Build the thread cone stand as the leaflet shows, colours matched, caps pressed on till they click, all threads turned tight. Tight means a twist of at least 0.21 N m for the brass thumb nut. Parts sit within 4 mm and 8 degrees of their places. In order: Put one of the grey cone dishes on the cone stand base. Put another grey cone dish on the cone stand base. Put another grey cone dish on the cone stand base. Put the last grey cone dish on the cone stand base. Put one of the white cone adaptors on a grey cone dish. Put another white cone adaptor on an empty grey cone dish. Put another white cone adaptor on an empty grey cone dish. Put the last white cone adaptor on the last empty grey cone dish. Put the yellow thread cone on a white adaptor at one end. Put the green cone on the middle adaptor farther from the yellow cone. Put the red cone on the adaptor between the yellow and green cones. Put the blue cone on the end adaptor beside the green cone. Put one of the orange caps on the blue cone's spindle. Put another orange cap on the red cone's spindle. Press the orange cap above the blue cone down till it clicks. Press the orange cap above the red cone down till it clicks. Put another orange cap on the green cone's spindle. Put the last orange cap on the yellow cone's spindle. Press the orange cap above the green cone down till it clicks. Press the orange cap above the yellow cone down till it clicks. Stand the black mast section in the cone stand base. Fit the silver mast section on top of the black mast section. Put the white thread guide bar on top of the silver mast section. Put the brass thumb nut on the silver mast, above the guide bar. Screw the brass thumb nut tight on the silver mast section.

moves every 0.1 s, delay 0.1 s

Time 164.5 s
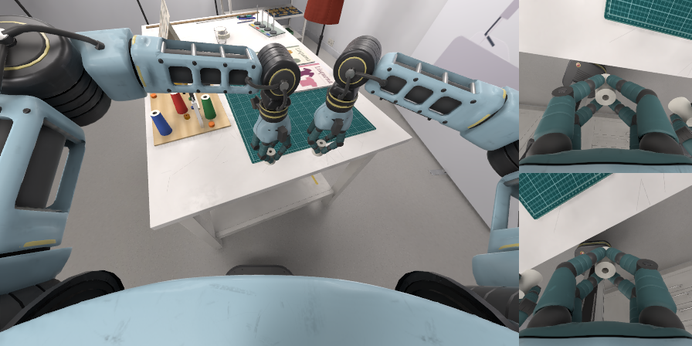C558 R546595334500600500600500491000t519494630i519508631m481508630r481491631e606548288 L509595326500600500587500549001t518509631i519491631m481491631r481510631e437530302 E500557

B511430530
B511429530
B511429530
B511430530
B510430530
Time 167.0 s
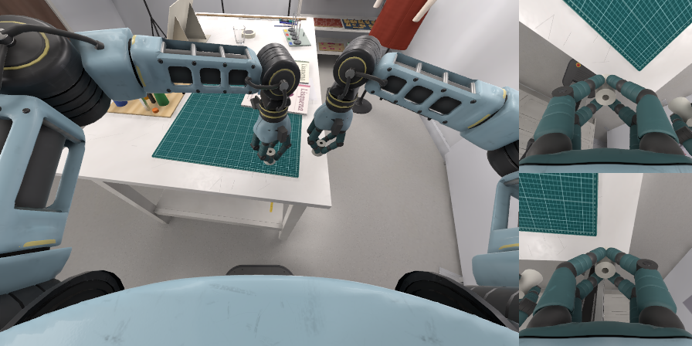C558 R546595334500600500600500491000t519494630i519508631m481508630r481491631e606548288 L509595326500600500587500549001t518509631i519491631m481491631r481510631e437530302 E500557

B505464515
B504467514
B504470513
B504472512
B503475511
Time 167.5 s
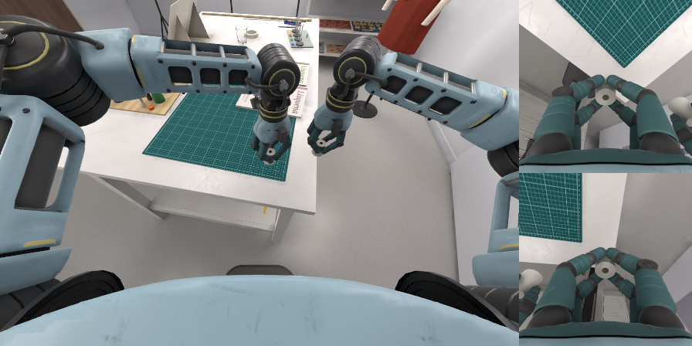C558 R546595334500600500600500491000t519494630i519508631m481508630r481491631e607548288 L509595326500600500587500549001t518509631i519491631m481491631r481510631e438530302 E500557

B503478509
B503481508
B502485507
B501488505
B501491504
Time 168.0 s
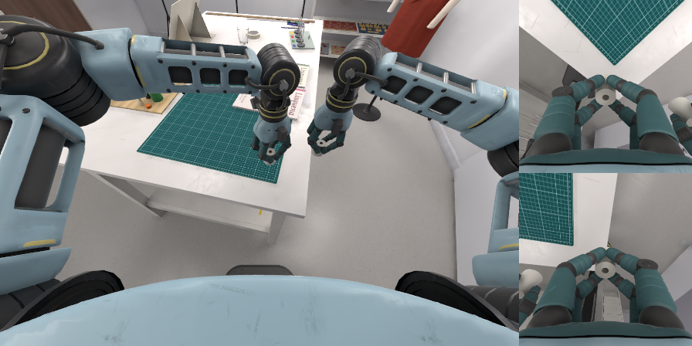C558 R546595334500600500600500491000t519494630i519508631m481508630r481491631e606548288 L509595326500600500587500549001t518509631i519491631m481491631r481510631e437530302 E500557

B501494503
B500497502
B500496503
B500491509
B500484517
